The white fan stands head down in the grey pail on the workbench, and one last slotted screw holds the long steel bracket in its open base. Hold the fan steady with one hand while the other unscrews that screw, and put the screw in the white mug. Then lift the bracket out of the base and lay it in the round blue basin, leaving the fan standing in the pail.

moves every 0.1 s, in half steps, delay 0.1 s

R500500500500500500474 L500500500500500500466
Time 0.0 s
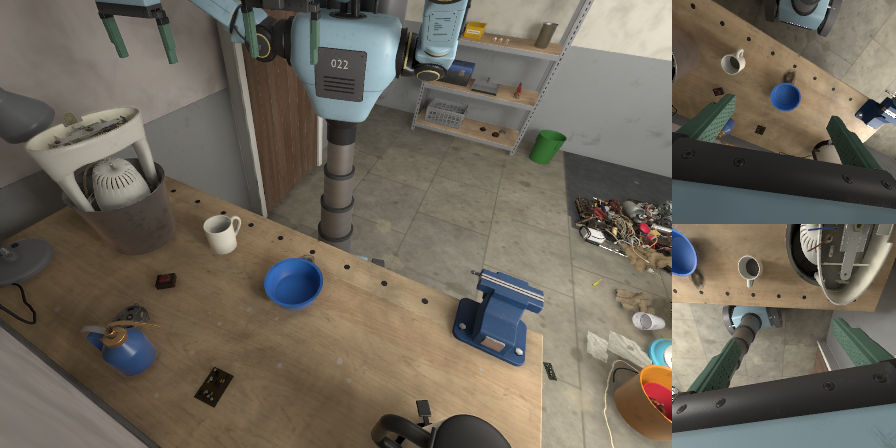C544 R401556432500600500402500520110e384517503 L479546413499600500598501482110e552507420

R502504501499508502500 L505510504503504505500
R503508500497522503500 L512524507507510514500
R508514499496540505500 L526542506511512527500
R513522500495554509500 L539558503515512538500
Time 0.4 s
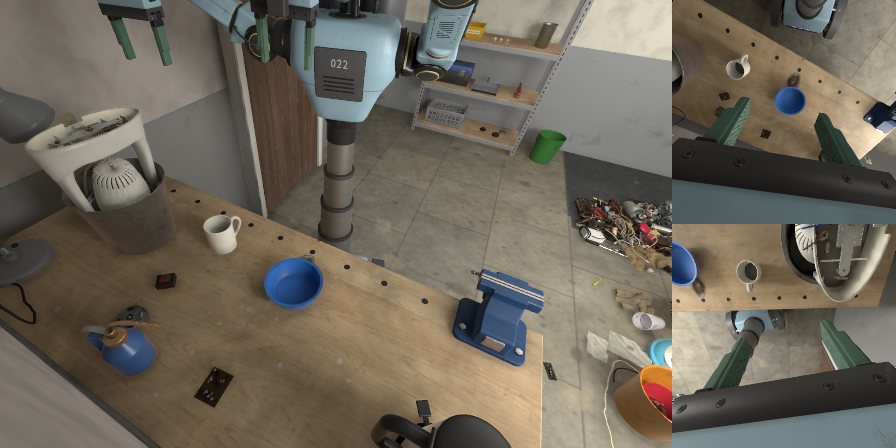C544 R402558432498600498406499535084e384517504 L481551414489599505596512476076e561511415

R514526501494568511500 L549570497516508547500
R513528500493576512500 L553576489516500550500
R512530502491578511500 L551580488517492548500e640594481
R513532503491580511500 L549584491518486544500e629596498
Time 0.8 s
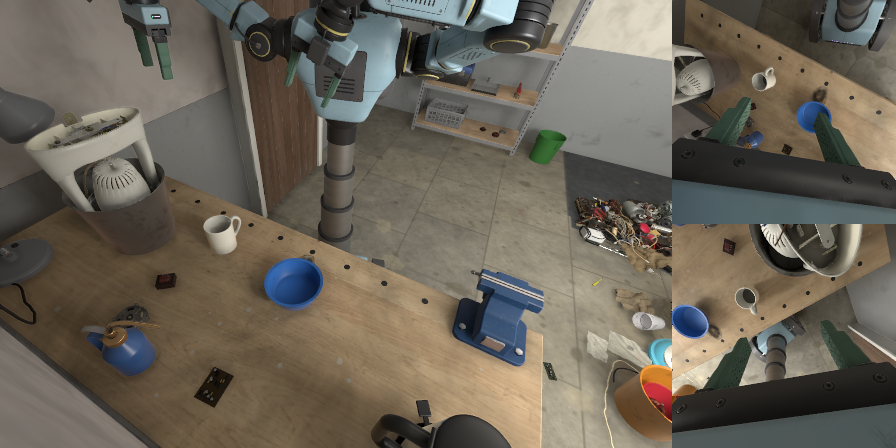C544 R405564432488599497438495578084e387512505 L492567412455588516586547479076e590529407

R513532506491580511500 L545586499517484540500e618596512
R513530506491580511500 L542588506516484537500e603594523
R512530505491580511500 L539590512519480537500e596594535
R513530503488580511500e516480474 L536590517522476536500e590592546
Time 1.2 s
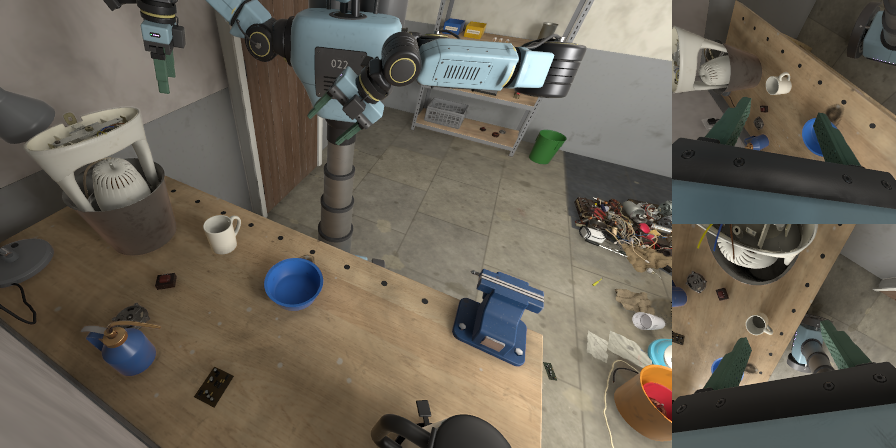C544 R407571433479598500493498600084e394504502 L501586412430569518570571497076e614549412

R515532504487580513500e497502472 L534590512522472539500e583588556
R513532506485580511500e491512470 L535588505519466539500
R512532505483580512500e497506472 L540584492516458537500
R515530504481578513500e499504470 L545582480510454535500
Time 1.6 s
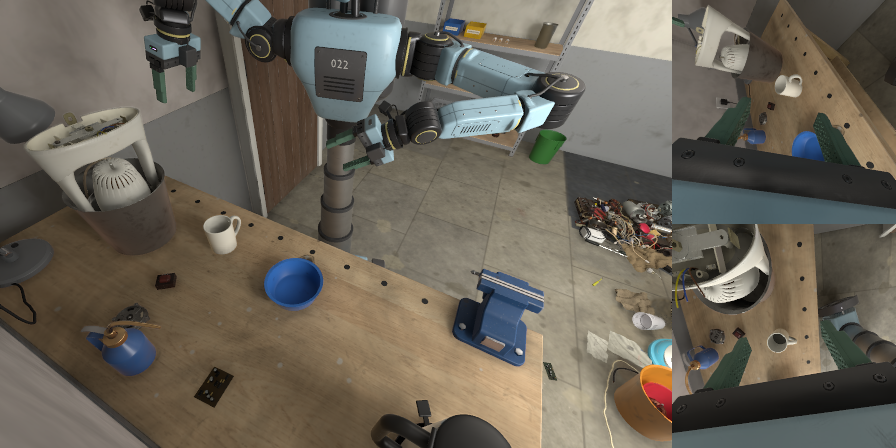C544 R410578434472596505549510586084e394504496 L509605413411544506544586523076e630567425

R516530503479578513500e496508468 L554580469504454529500
R513532503477578515500e492514465 L560578462501452521500
R513532503477578515500e497510463 L569580461496454515500
R513532503476576516500e499510460 L575576466490458512500
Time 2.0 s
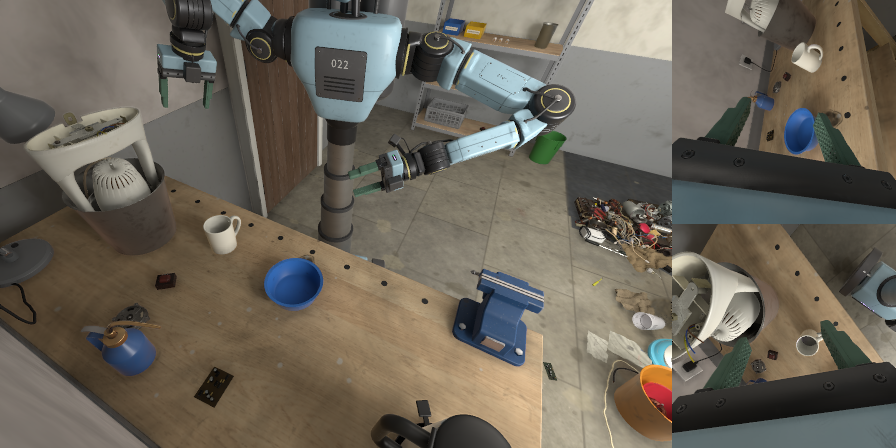C544 R414585435464593509588530537084e393506488 L524625405408527471516593534076e638576439

R515530504473576517500e498514459 L581574474488460508500
R515530504472574518500e496518458 L583570478486462504500
R512530505471574520500e497524453 L585568488483466502500
R512530505472574521500 L587566499479470501500
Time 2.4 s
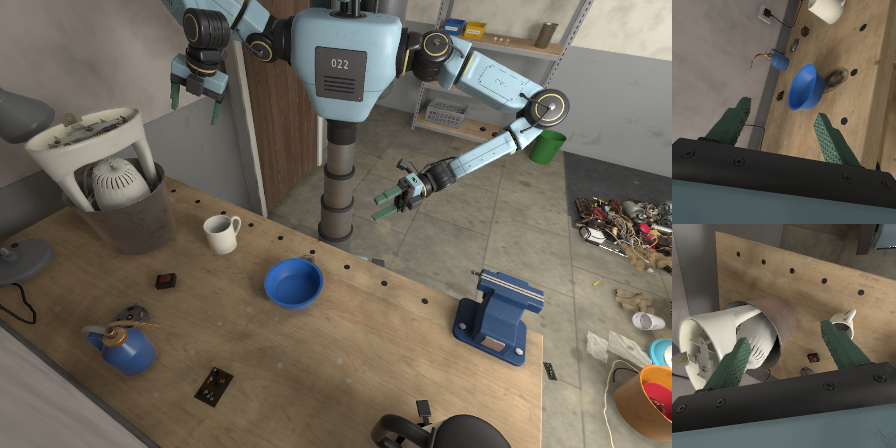C544 R416591436457590511589544487084e393510479 L540638401417520448506596527076e641580446

R511530506472576518500 L588564510477472499500
R509528508473576514500 L587562517478474498500
R507528511474576510500 L577568520481480497500
R504530511474578507500 L564580517483484496500
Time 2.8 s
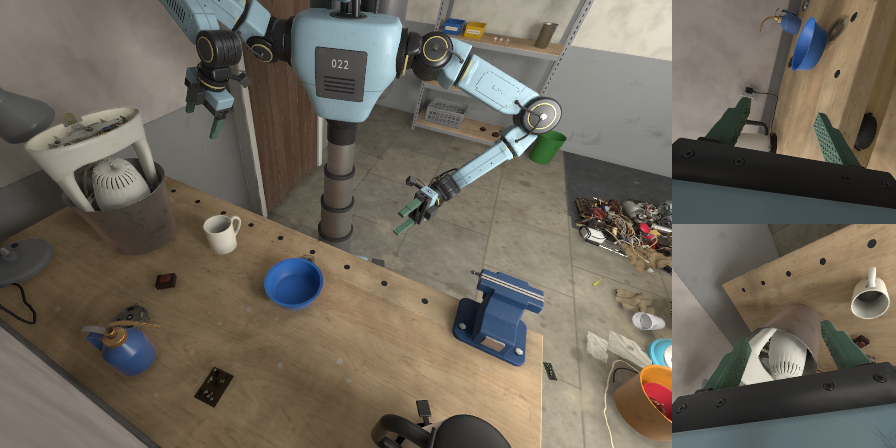C544 R418597438455588518561545435084e398508472 L558652405428511431504599513076e641586450

R501530511473578501500 L546594510487488497500
R500528513474576497500 L529602503491490498500
R497528513472576493500 L513606497496494499500
R494528513473576488500 L502606494e438582487
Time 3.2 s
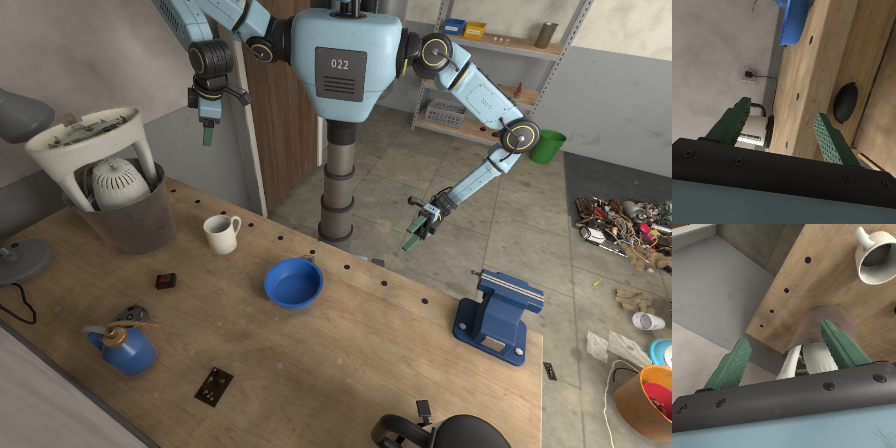C544 R418603440469592522514528405084e395510474 L566673406433507426504600505076e633601449

R493526515472574484500 L495608491
R491524514471574481500e444544581 L493608484
R490522512471572479500 L489600475
R485522511468570476500 L484586466
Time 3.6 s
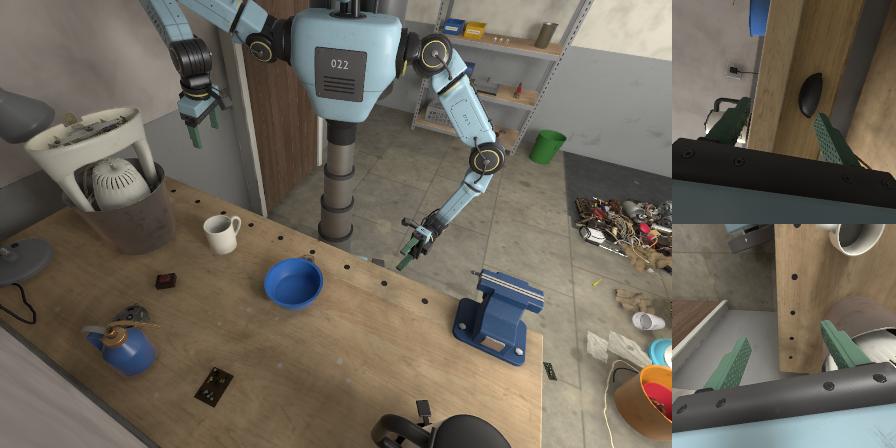C544 R416609443493599512463509408084e384519491 L564696403433506426504600505076e615619449

R484520510471564476500e461566613 L482562465
R486516507474556475500e492522592 L487536471
R488514505474552478500e523464569 L495522478
R482512509471556476500e541436563 L500514487
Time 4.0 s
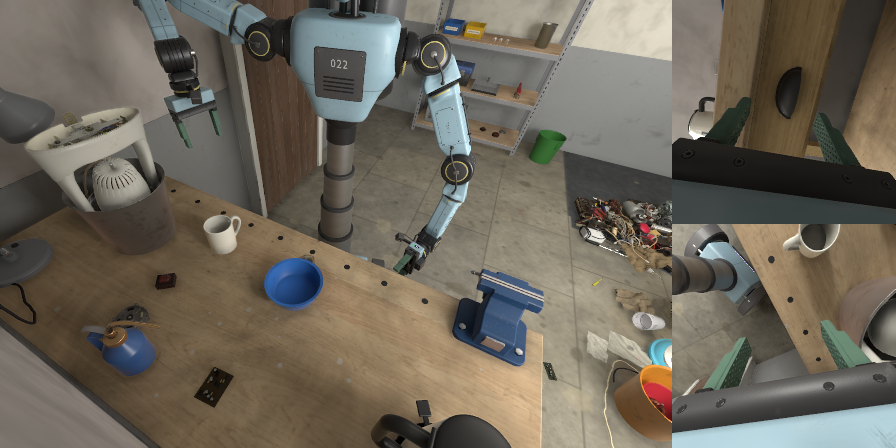C544 R413612444512599490427501431084e381524511 L561705396433507426504600505076e602628450

R474514510466562472500e540450567
R468514510462564471500e536466561
R467514509460564472500e534464534
R464512506459564474500e528466510
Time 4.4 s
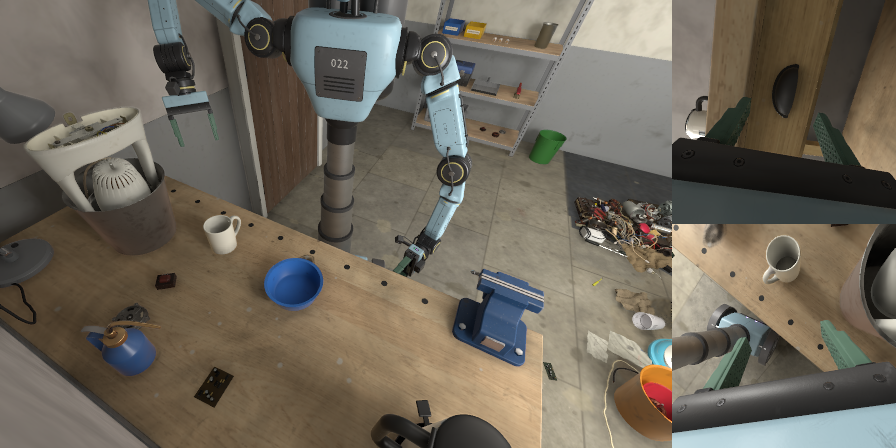C544 R406615446519588456405505471084e389514522 L561706396434507425505600506076e601628450

R459510505455564479500e509500520
R446510505450564485500e491546555
R440510507448560491500e483576571
R434512508445554504500
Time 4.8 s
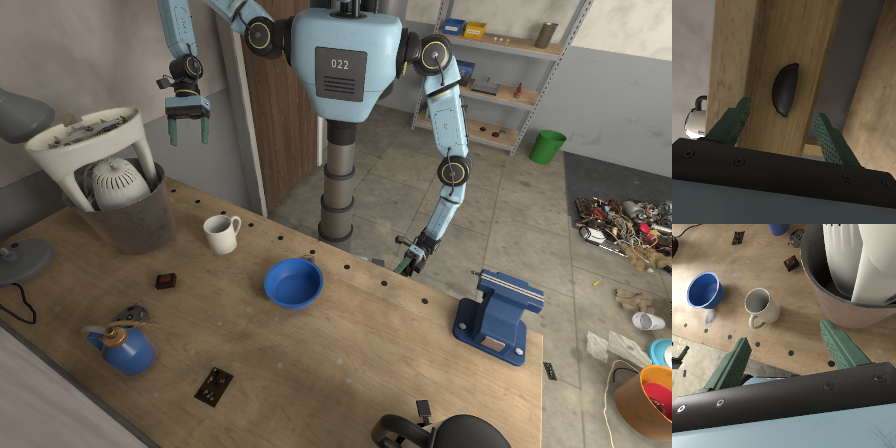C544 R395617448500564423402515513084e388522532 L561706396434507425505600506076e601628450

R432510506446546518500
R455506504466528516500
L498500499
hold
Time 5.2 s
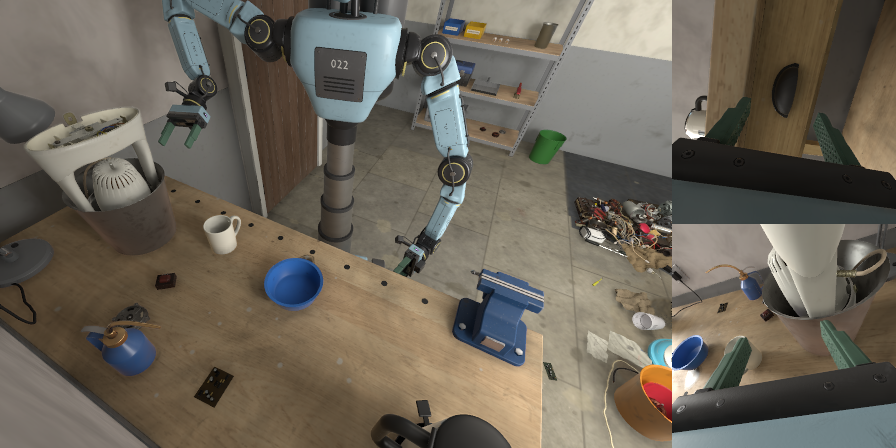C544 R386619449477541412405512530084e384533534 L561706396434507425505600506076e601628450

hold
R472502500483512517500
R448504501466522532500
R451504503467522530500
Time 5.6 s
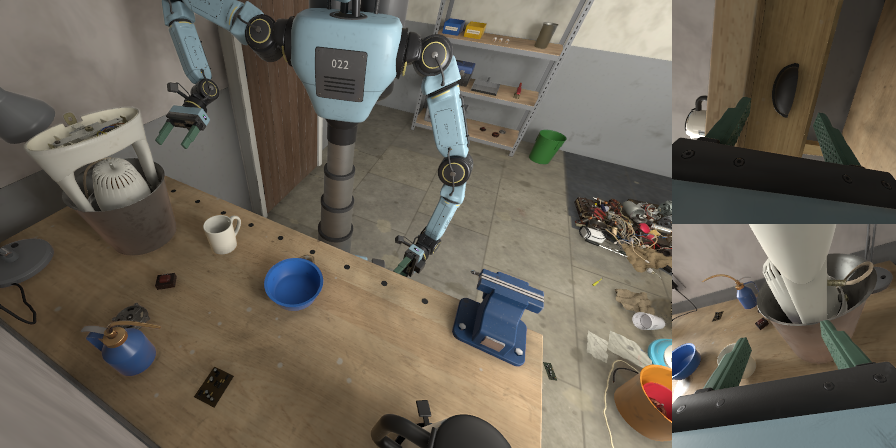C544 R379619449464524410408504538084e380540532 L561706396434507425505600506076e601628450

R469500503478516521500
R487498503488508511500
R497500500496502505500
hold
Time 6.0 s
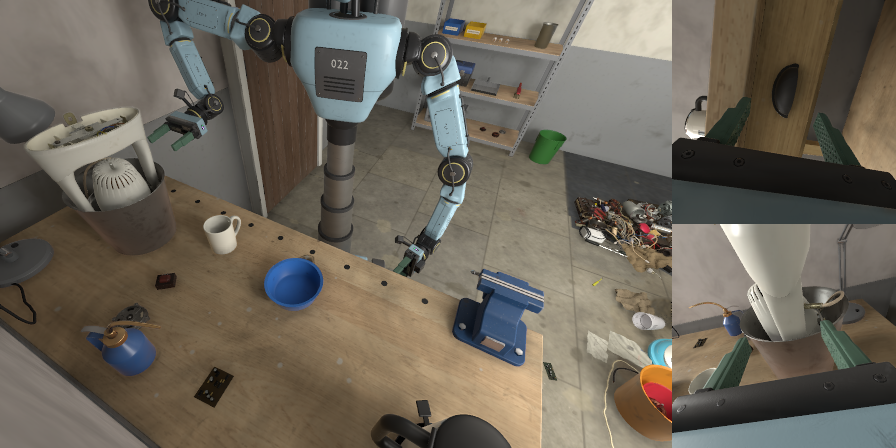C544 R376619450458514411410500543084e378547529 L561706396434507425505600506076e601628450

hold
R492500488 L489502485
R485500474 L477506468
R479500462 L465508455
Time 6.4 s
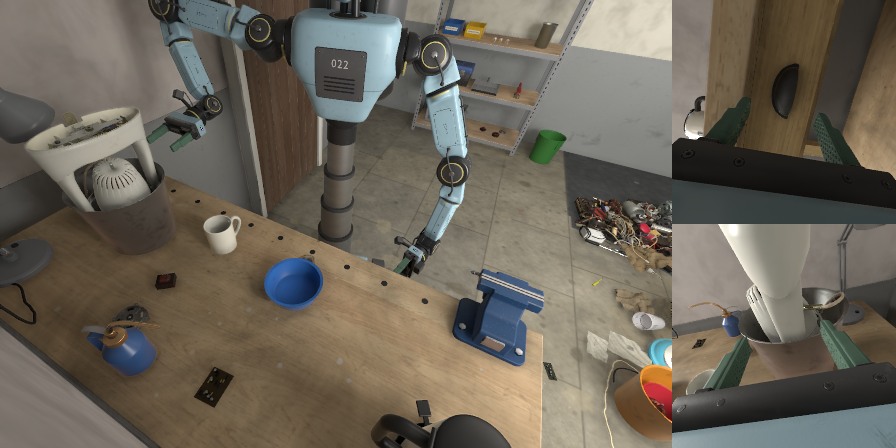C544 R375619447458514411410500543084e377548528 L559706393434507425504600506076e598629449

R478500461 L460508448
R479500462 L461506452
R482500465 L468506460e412524513
R481500469 L476502472e414522519
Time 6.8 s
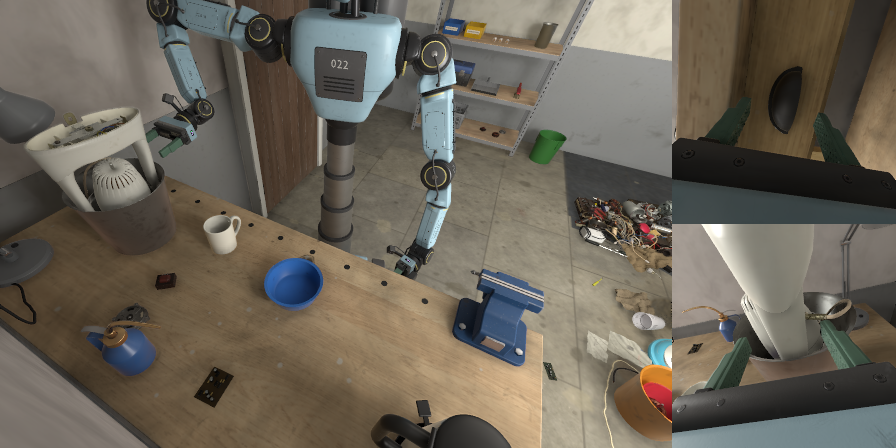C544 R371619439458514411410500543084e376550526 L551708383434507426504600505076e583633449

R482500472 L486500489500500500500e453512513
R488500480 Le490504502
hold
hold
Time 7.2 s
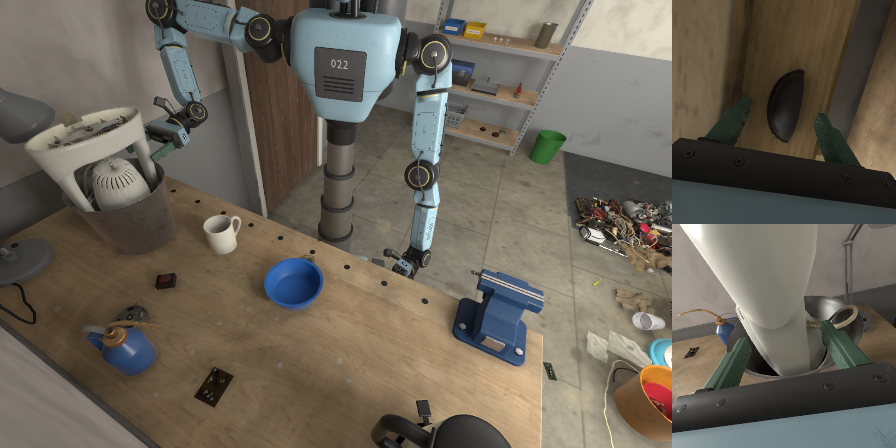C544 R368619434458514411410500543084e376552525 L549708381434507426504600505076e577635450

hold
hold
hold
L497504495503500497482e527490483
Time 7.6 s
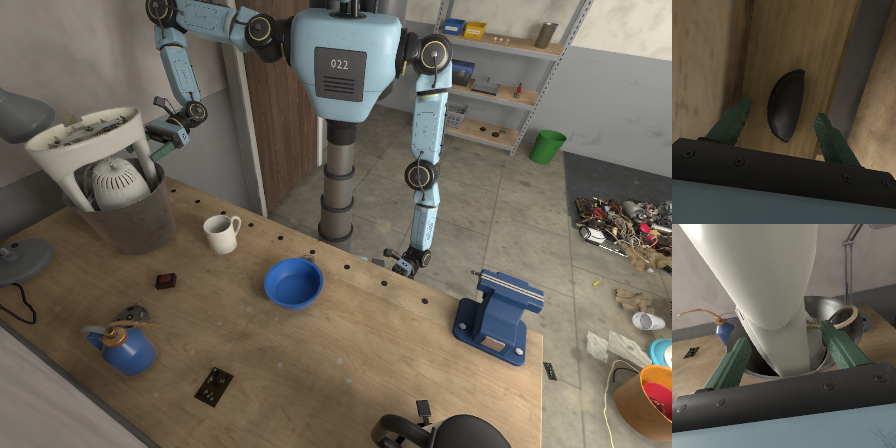C544 R368619435458514411410500543084e376552525 L549708381434507426504600505076e577635450

R500500500 L492504491504500495500e550478468
L490500487505500494500e543480470
L490502490505500494500e525486482
L492500494e512494492
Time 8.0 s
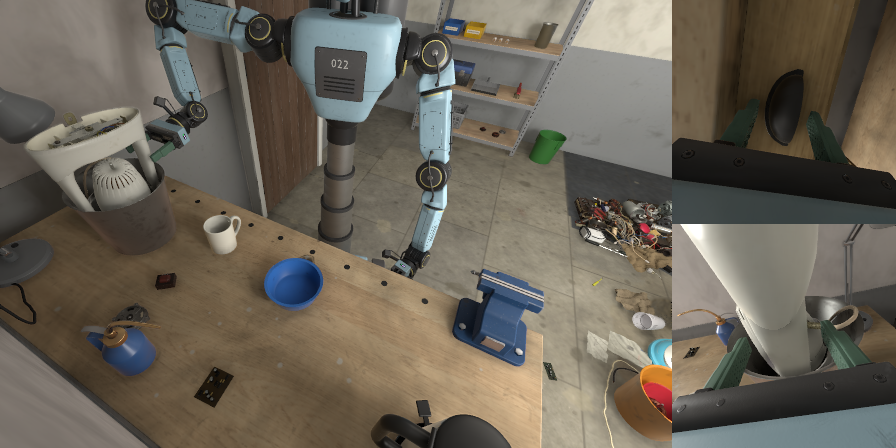C544 R368619435458514411410500543084e376551525 L547708379434512426508599509058e585631445

Le504500495
hold
hold
R500500500500500500460 L500500500500502500460
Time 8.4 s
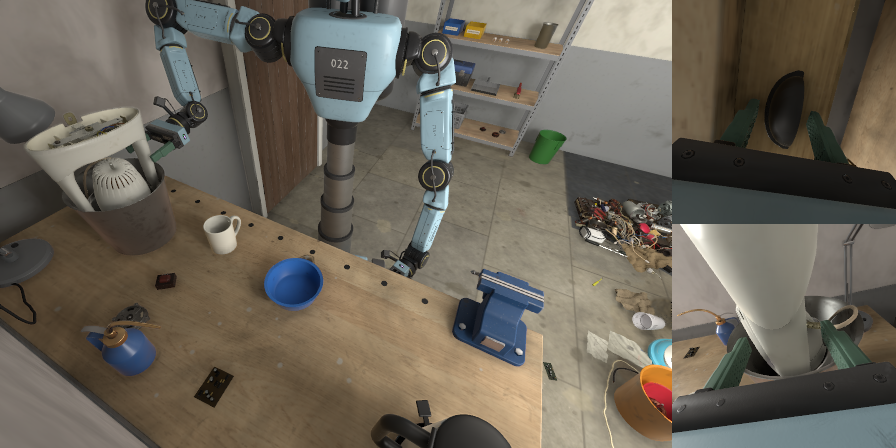C544 R368619435458514411410500543084e376552525 L547708379434512426508599509058e586631444

R500500500500500500460 L500500500500502500460
R500500500500500500460 L500500500500500500460
R500500500500500500460 L500498500499500502465
R500500500500500500460
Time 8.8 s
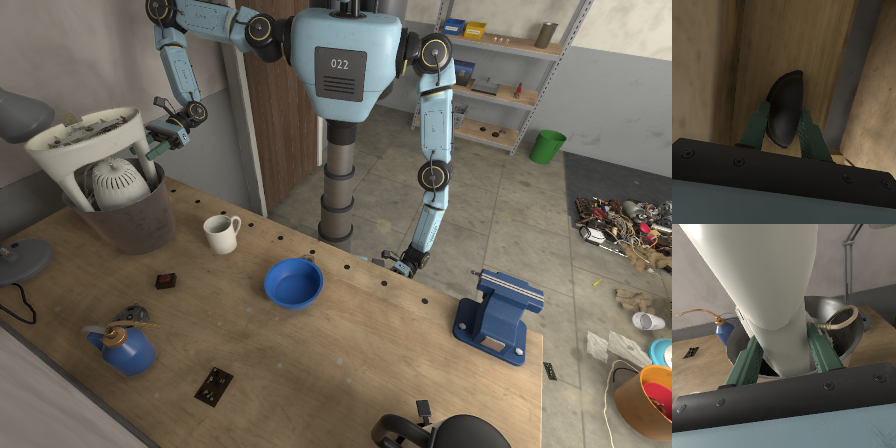C544 R368619435458514411410500543050e376552525 L547708379434512426508599509034e585631445

R500500500500500500490
R500500500500500500490
R500500500500500500490 L500498500498500499500
hold
hold
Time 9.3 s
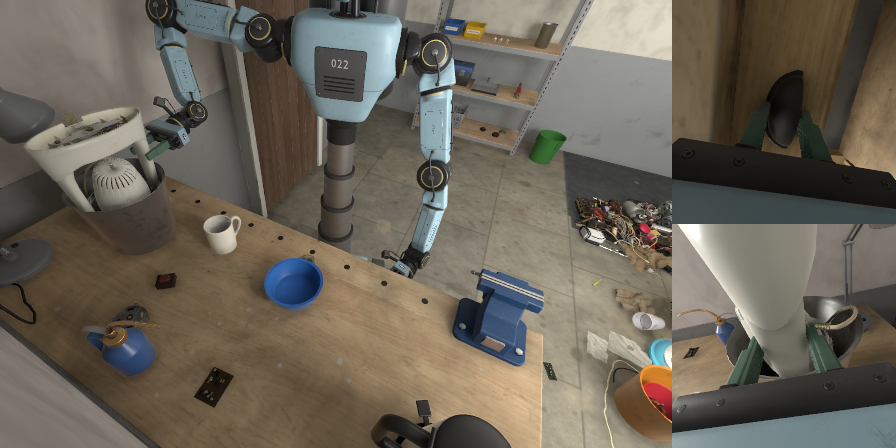C544 R368619435457514411410500543049e376551525 L547708379434512426508599509034e585631445

hold
hold
R505500497500504500500 L507498511
R509500492500508500500 L512498523
R515500489500512500500 L521498538
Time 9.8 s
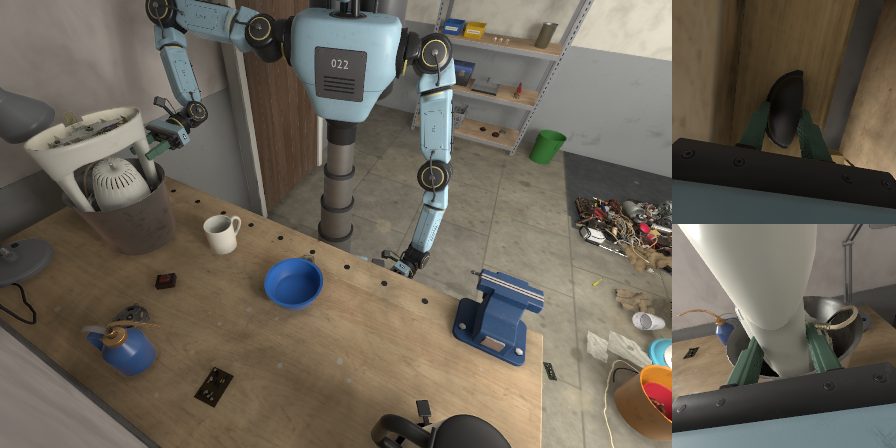C544 R368619434455514412411500545049e376553524 L547708380434512426508599509034e588631445

R519500487499516502500 L524498549
R522500482499518502500 L531498560498500499500
R528500479499520502500 L535498568
R532500474499524502500 L537498572
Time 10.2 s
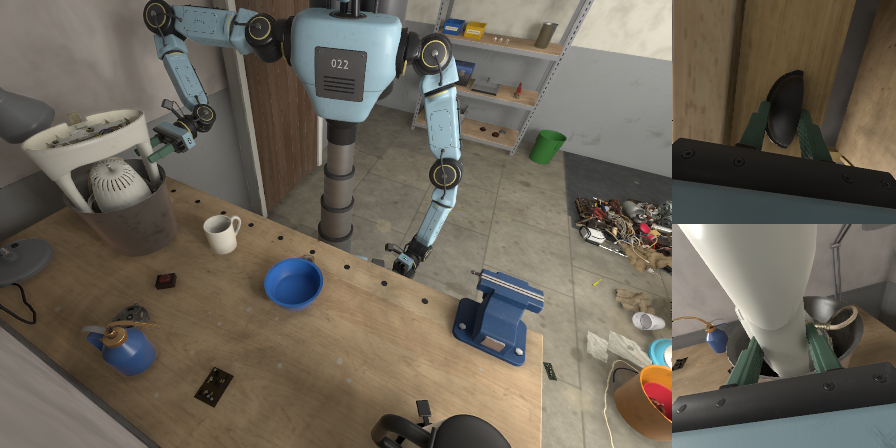C544 R373619431443514419418500557049e374560517 L553708391434512426508599510034e598629448

R536498472499526502500 L538498573
R534498471499524502500 L538498573
R533498473499522502500 L538498576
R529500475499520502500 L538498576
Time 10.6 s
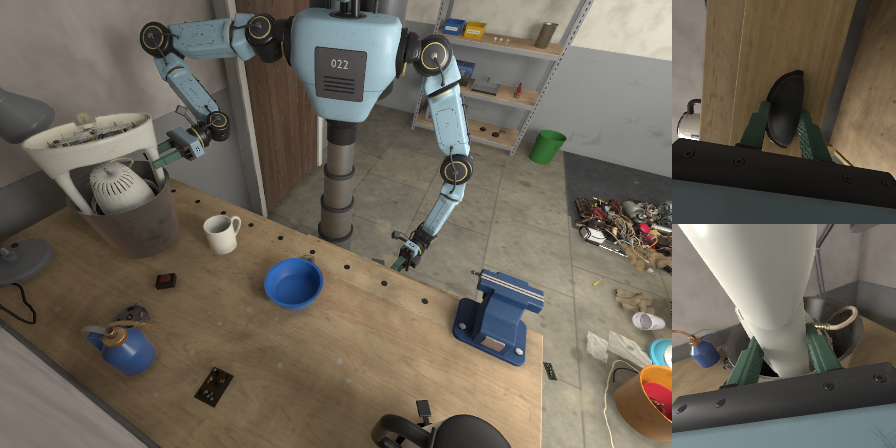C544 R380619426427514433432500574049e373573502 L561709406434512426507599510034e606628455

R526500478499518502500 L538496576
R523500478499518502500 L538496573
R522498477499518502500 L536496569
R521498478499516502500e522550461 L529496555497500497500
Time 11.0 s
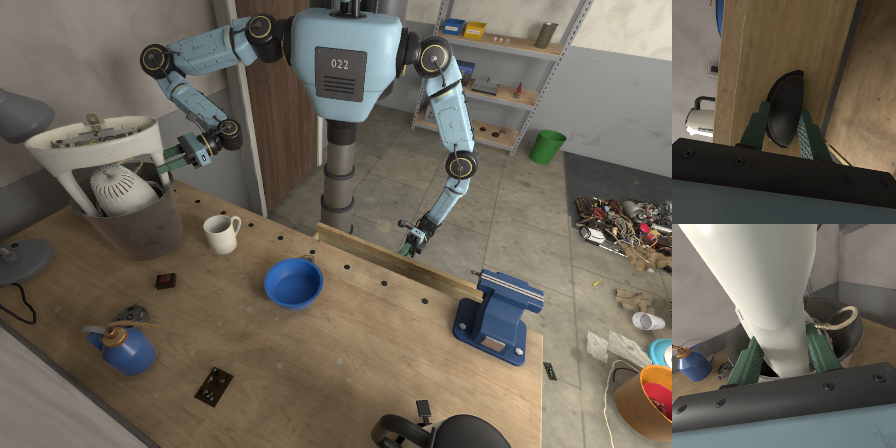C544 R385619421417514446446500584049e377583489 L569709422434512426507599510034e611627462

R519498480499512502500e525566492 L521496541
R516498484499510502500e533582517 L517496530
R513498485499514502500e549600522 L517496530
R514498483500518500500e568612515 L519496534
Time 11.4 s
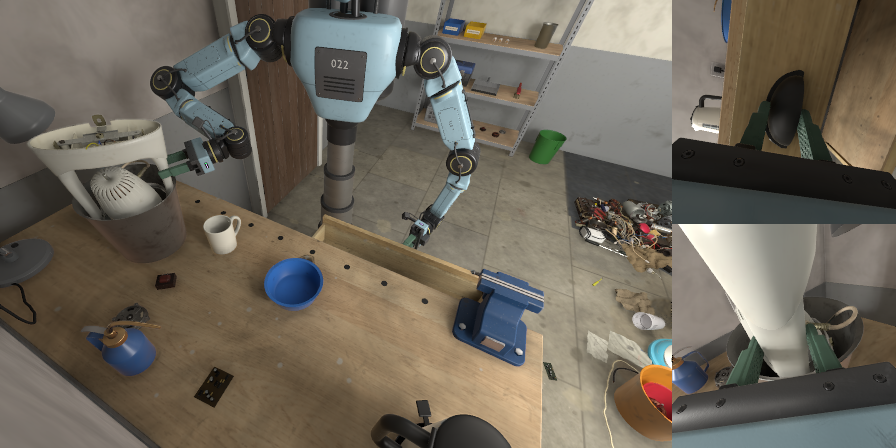C544 R389619417411514456455500589049e384601489 L573709431434512426507599510034e612628466

R517498480500524500500e586612496 L519496531
R518498476500526500500e594598477 L514496527
R520498473500528500500e599580462 L512496520
R521498468500528500500e600564451 L512496520
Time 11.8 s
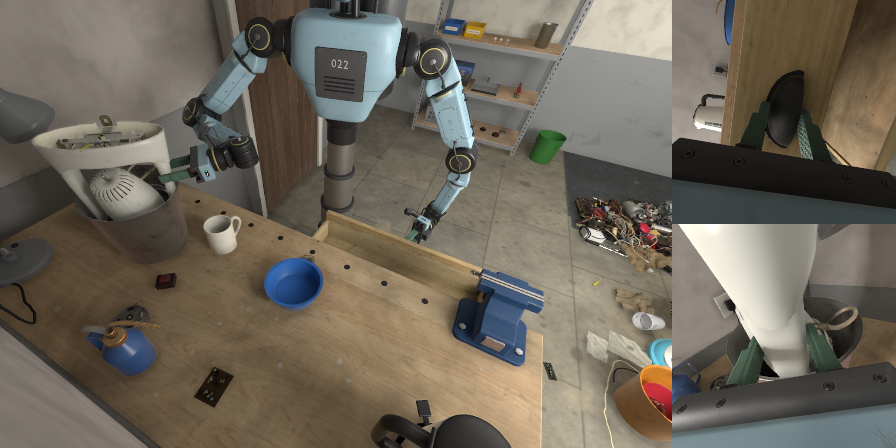C544 R393619412405513472472500596049e404622485 L576709437434512426507599510034e612628469

R523498469500526500500e593546447 L513496521
R520498473500522500500e579530451 L512496520
R518498476500518500500e566516458 L508496515
R515500479500514500500e553510464 L505496507
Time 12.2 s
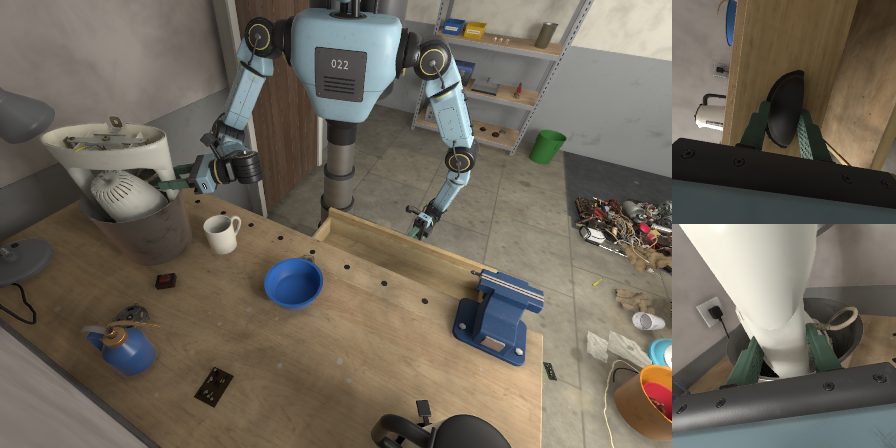C544 R397619405401513494494500600049e422629475 L578709441434512426507599510034e612628471

R514498483500510500500e541506472
R510498488501506498500e531504481
R506498492501504498500
hold
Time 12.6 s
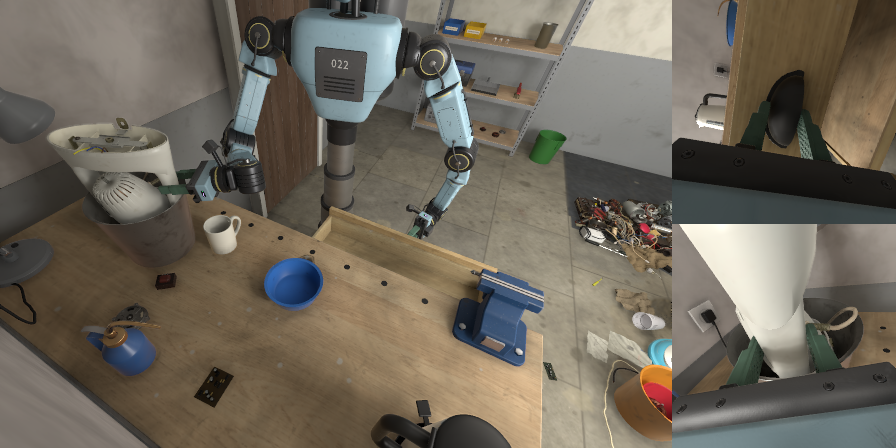C544 R399619403401513501501500600049e429630470 L578709442434512426507599510034e612628471

hold
R499500502500500500500 L500500500500500500500
hold
hold
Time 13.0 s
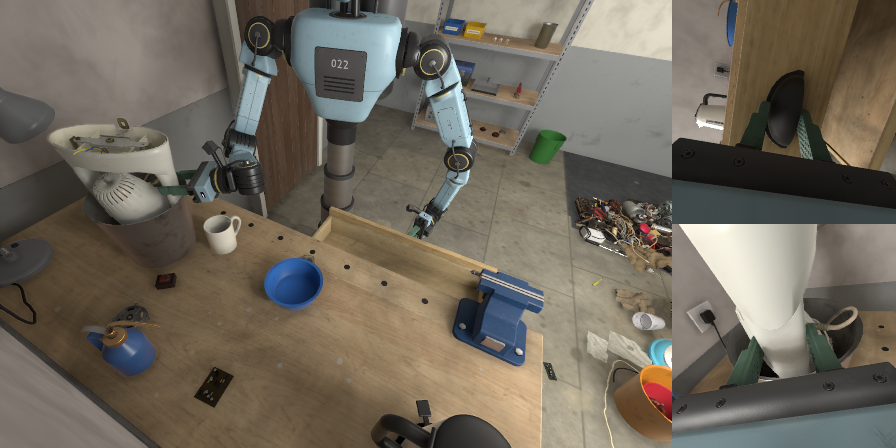C544 R400619402401513501501500600049e429630470 L578709442434512426506599510033e612628472

R500500500
hold
R500500500500500500535 L500500500498500499533
hold
L499500502
hold
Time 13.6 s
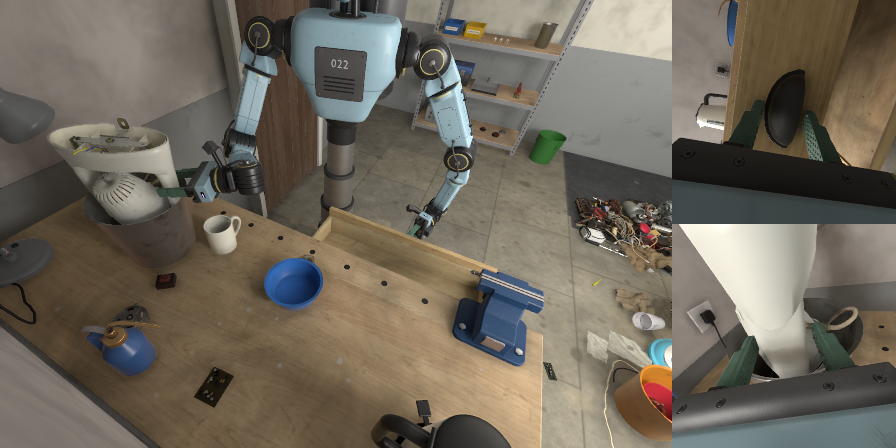C544 R400619402401513501501500600079e429630470 L578709441434511426507599510062e612628472

hold
hold
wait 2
R517498501e520506501 L514496514500500497486
R536494501501498498500e543512502 L525486526
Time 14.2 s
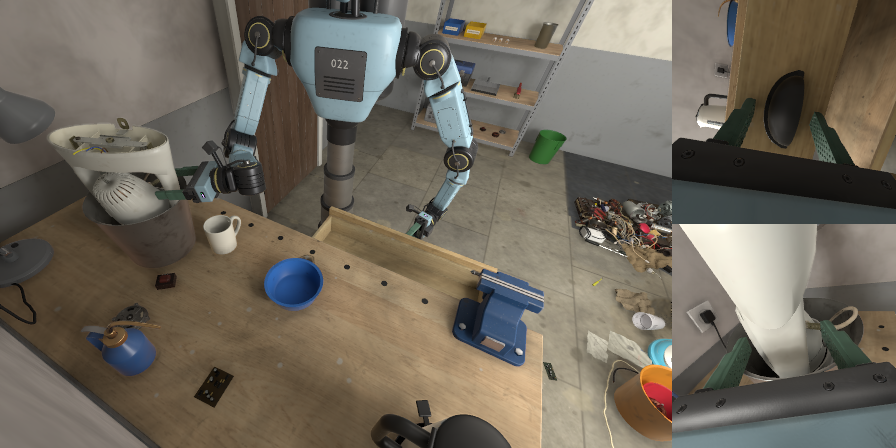C544 R400619402401513501501500600084e431631470 L578709442434512426507599510066e613628472

R554492501501496496500e559516504 L525466526504502495500
R563492503501492496500e565518507 L516446518509504495500
R561498504504486493500e563520521 L510428510512504495500
R548506511507476485500e558524543 L503412505515506494500
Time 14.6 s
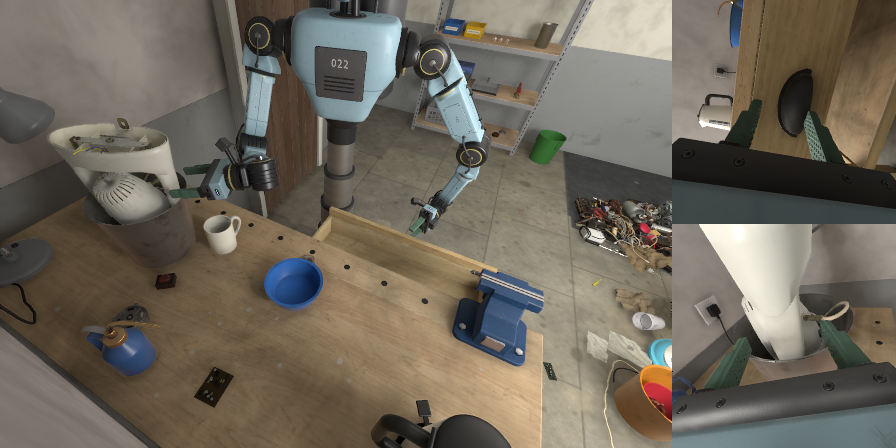C544 R412618403401516497496499600084e444634472 L583700447433518428511598514052e627616467

R536512517509466479500e554524560 L496406499521508494500
R527516517511462478500e551522571 L483414486529512490500
R522518518509462476500e530516567 L467432470536518485500
R517518517509462476500 L453464456538522482500
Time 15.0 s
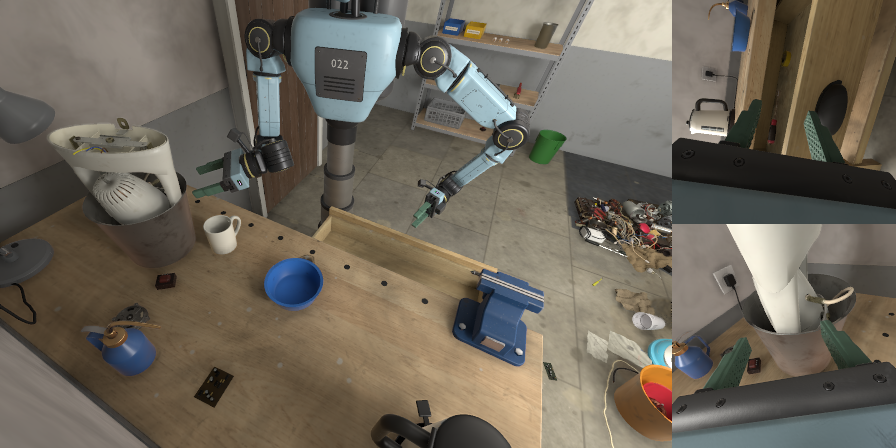C544 R419621406409532474471495596084e454639486 L581682445431535437519593531052e642591460

R514518517509460476500 L444490446541522482500
R516518518510460475500 L442502442541522482500
R516518518511464478500 L448506447540522483500
R513512513507472485500 L461506460531518487500
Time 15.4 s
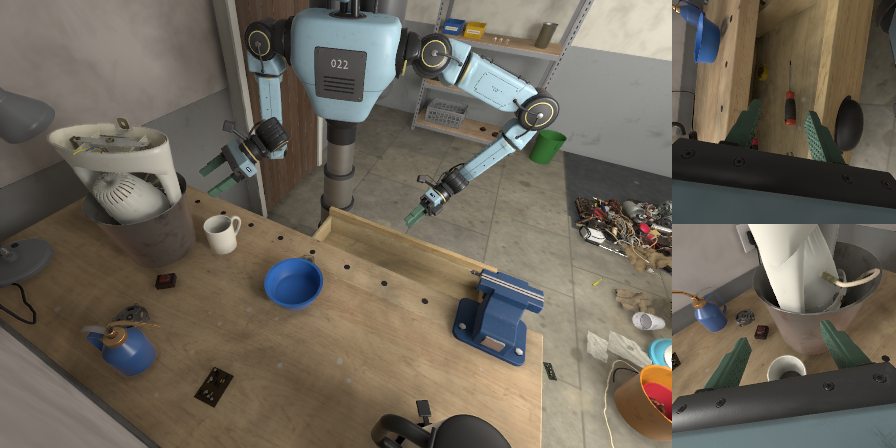C544 R423624410427550453444496582084e451640497 L569679433429559462537577551052e645581455

R508508509505482488500 L470504470523514488500
R506506508503486490500 L475502477519510490500
R506506508504486493500 L475504474520510491500
R506506508504486493500 L468510463526508485500
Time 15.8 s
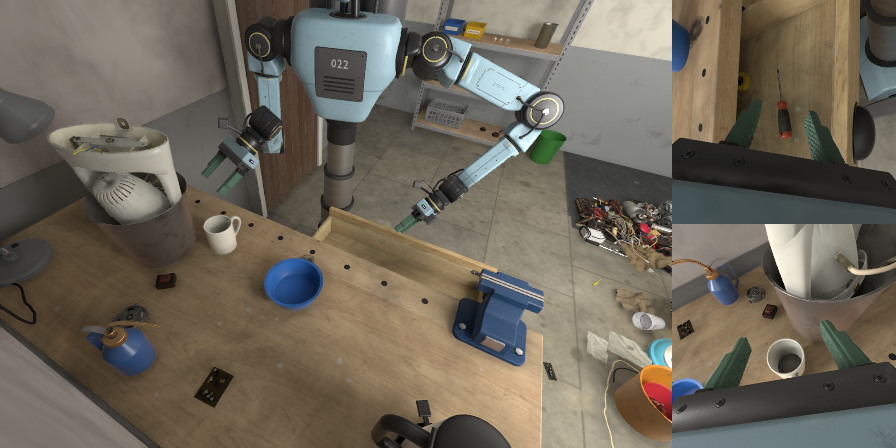C544 R425626412439557445432498573084e449640501 L563680427431570480548564560052e642581448

R506506505504488493500 L458516447532504474500e454504415
R503506503502492494500 L459520453530496470500e458524441
L469524462520484470500e468540473
L479530472513476469500
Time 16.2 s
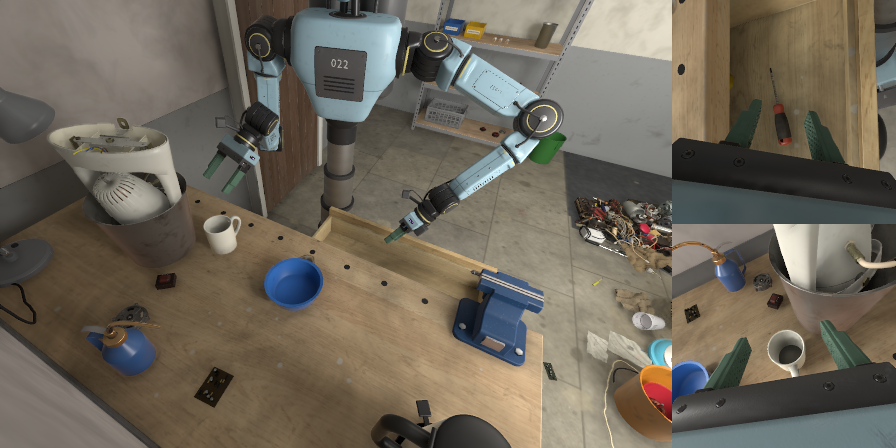C544 R426628413447561442426500568084e447640504 L554684417445584497557541571052e634585436

L482532472507468467500
L483534473504464464500
L485534474502462463500
L487534479502462466500
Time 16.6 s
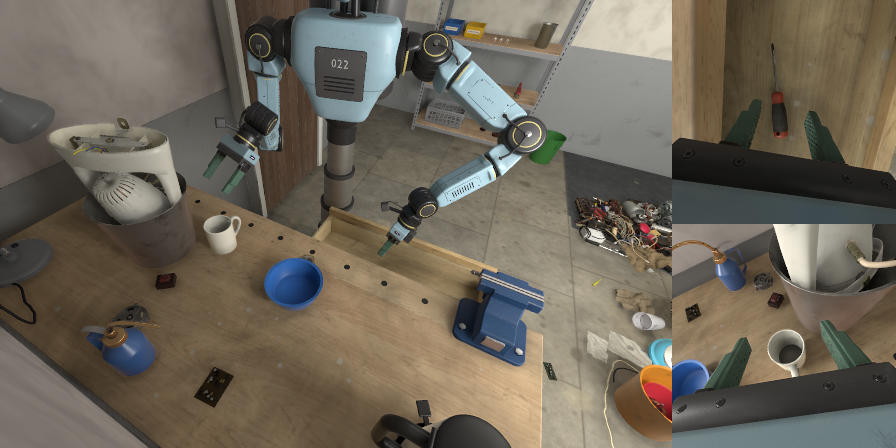C544 R426627413446561442427500568084e447640503 L550691412469595491547523585052e625596432

L488530483503466468500
L492526485502472473500
L492518488499478479500
L497512495500486487500
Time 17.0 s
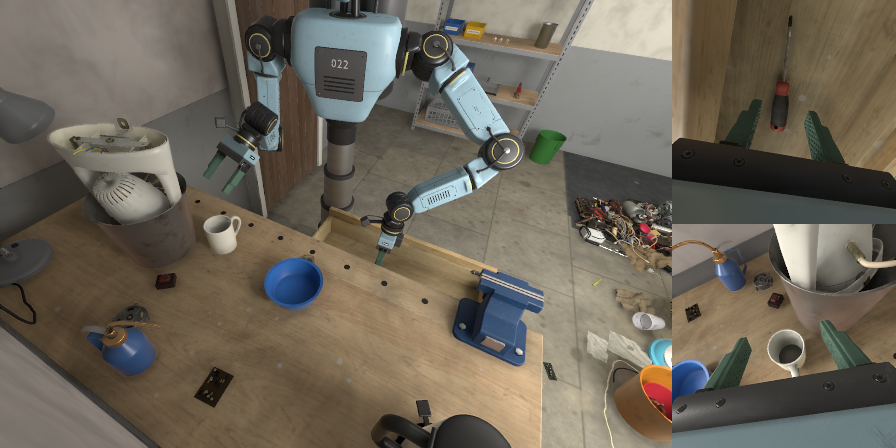C544 R426627413446561442427500568084e447640503 L548697408492599488529513595052e614605428

L498506499
L500502500501500498500
hold
hold
